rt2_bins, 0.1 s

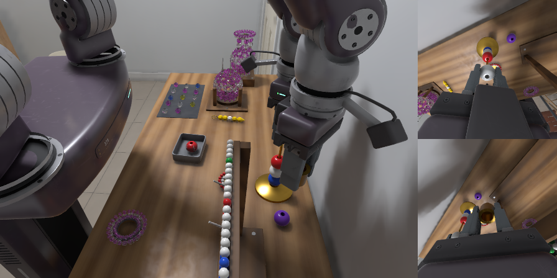R 454 -155 205, 0 0 -100, -74 -67 0, 31. L 476 -8 177, 0 0 -100, -64 -77 0, 31. Base. Camera 314 -434 501, 1 78 -62, 100 -3 -2

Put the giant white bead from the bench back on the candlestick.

0 128 128 128 128 128 128 196 128 128 128 128 128 128 197 128 128 128
